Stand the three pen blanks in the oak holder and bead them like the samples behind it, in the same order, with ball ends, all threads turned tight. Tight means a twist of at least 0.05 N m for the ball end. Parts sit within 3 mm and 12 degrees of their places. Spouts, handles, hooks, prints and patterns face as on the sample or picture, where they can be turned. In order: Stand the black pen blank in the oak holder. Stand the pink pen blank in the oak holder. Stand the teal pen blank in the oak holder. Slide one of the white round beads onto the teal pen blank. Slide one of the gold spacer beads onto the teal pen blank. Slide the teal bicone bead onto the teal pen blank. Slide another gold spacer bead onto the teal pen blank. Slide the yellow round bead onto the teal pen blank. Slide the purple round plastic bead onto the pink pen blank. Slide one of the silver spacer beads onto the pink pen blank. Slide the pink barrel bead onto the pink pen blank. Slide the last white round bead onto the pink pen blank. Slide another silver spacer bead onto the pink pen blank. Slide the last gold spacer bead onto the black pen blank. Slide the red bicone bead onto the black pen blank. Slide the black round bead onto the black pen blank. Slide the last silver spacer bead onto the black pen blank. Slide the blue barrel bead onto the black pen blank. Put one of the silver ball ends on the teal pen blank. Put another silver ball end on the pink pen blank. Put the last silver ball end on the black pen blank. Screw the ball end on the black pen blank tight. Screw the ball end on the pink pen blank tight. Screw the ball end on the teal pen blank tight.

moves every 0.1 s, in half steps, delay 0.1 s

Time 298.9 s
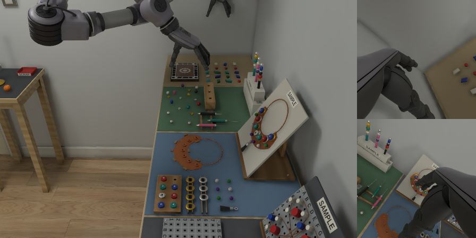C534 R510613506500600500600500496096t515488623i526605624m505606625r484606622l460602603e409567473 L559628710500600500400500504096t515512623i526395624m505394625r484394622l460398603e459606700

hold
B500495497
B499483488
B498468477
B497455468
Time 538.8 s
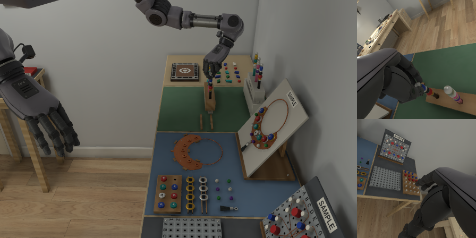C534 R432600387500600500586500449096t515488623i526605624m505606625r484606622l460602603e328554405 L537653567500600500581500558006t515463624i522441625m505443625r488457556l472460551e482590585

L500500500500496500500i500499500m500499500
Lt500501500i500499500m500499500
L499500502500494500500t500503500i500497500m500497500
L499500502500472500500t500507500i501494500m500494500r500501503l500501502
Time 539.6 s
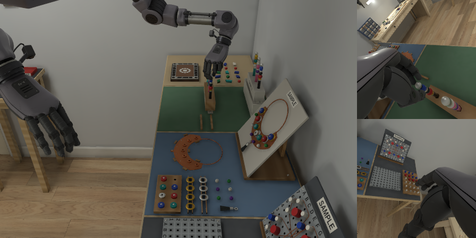C534 R432600387500600500586500449096t515488623i526605624m505606625r484606622l460602603e328554405 L537653567500600500554500584021t515471624i522434625m505435625r488458560l473461555e475591597

L498500499497396500500r500501504
L498500499498396499500i500500501
L497500497498396499500r500501501
L498500496498400499500
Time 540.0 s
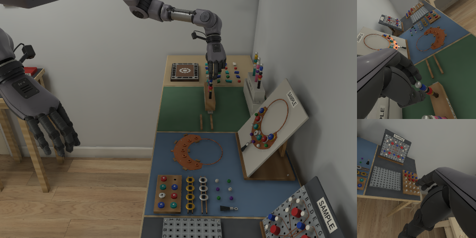C534 R432600387500600501586500449096t515488623i526605624m505606625r484606622l460602603e328554405 L537653567499600501490499599021t515471624i522435625m505435626r489459565l473462559e460590616

L498500496500398497500r500500501
L501500496500398497500
L501498496500398497500
L501498496500396497500
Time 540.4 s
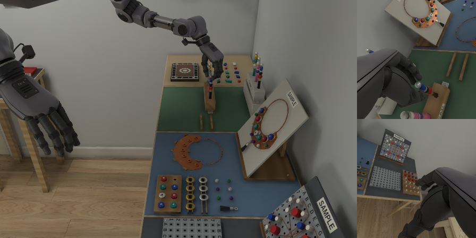C534 R432600387500600500586500449096t515488623i526605624m505606625r484606622l460602603e328554405 L536654567498600500425499566021t515471624i522435626m505435626r489460566l473462559e445597615

L500500497501398498500
L501500498501396498500
L503500497503396500500
L503500497503398500500
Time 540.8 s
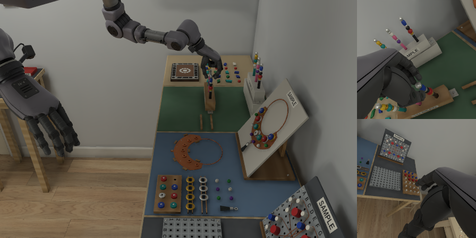C534 R432600387500600500586500449096t515488623i526605624m505606625r484606622l460602603e328554405 L536653566499600498401499484021t515471624i522435626m505435626r489460566l473462559e437607596

L503500497503396500500
L501500498503398500500
L503498500502398501500
L503498500502396501500
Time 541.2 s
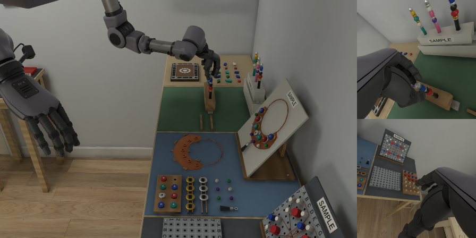C534 R432600387500600500586500449096t515488623i526605624m505606625r484606622l460602603e328554405 L537654566500600499439499421021t515471624i522435626m505435626r489460566l473462559e444609575

L503498500503398503500
L500498500503410503500
L502498501502428501500
L500498500502456501500
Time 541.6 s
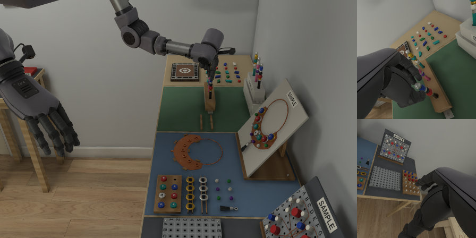C534 R432600387500600500586500449096t515488623i526605624m505606625r484606622l460602603e328554405 L537653566500600499507499400021t515471624i522435626m505435626r489460566l473462559e460604564

hold
hold
hold
Lt500499500i500503500m500502500
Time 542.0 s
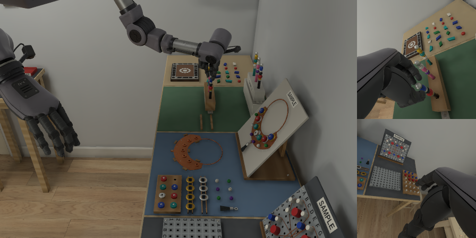C534 R432600387500600500586500449096t515488623i526605624m505606625r484606622l460602603e328554405 L537653566500600500527500404021t515471624i522435626m505435626r489460566l473462559e465602562

Lt500495500i499506500m500506500
Li499507500
Lt500496500i499507499m500506499
Lt500496500i499507499m500506499
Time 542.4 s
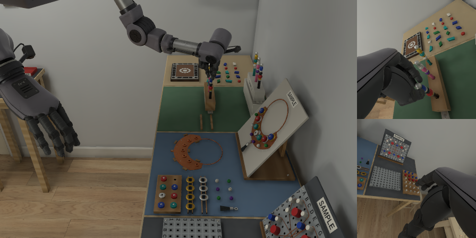C534 R432600387500600500586500449096t515488623i526605624m505606625r484606622l460602603e328554405 L537653566500600500526500404013t515468624i522440626m505440626r489460566l473462559e465602562

Lt500496500i499506500m500505500
Lt500499500i500501500m500499500
Lt501494498i500502499m500501499r500500499
Lt502488496i500504497m500504497r500500497l500500498
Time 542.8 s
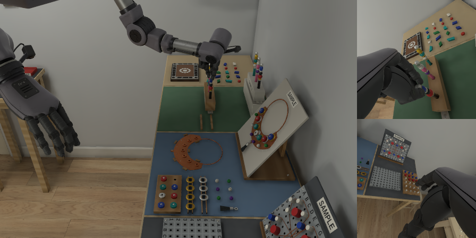C534 R432600387500600500586500449096t515488623i526605624m505606625r484606622l460602603e328554405 L537653566500600500526500404008t514467625i521444626m505443626r489460566l473462559e465602562

Lt502486495i499507497m500507497
L500500500500504500500r500500497l500500497
L500500500500530500500t501487496i499508497m500507497r500500497
L500502500498560499500l500500498
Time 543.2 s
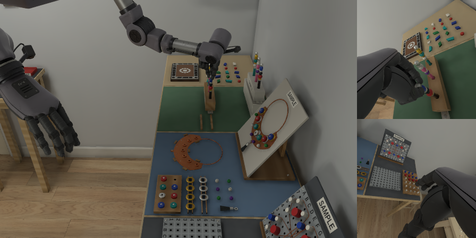C534 R432600387500600500586500449096t515488623i526605624m505606625r484606622l460602603e328554405 L537653566500600500522500402006t515464624i521444625m505444625r489460563l473462556e465602562

L497502500498580499500r500500497l500500498
L497502497500596500500r500500497l500500498
L497500497500600500500
L497500500498600499500r500499497l500499498
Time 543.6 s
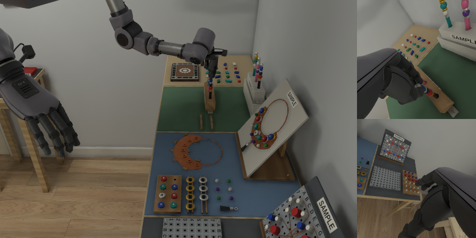C534 R432600387500600500586500449096t515488623i526605624m505606625r484606622l460602603e328554405 L537653566499600500460499408005t515464624i521444625m505444625r489460559l473462554e452608568

L499500502498602499500
L499500502498602499500
L499500502498602499500r500499499l500499498
L499500502498600499500
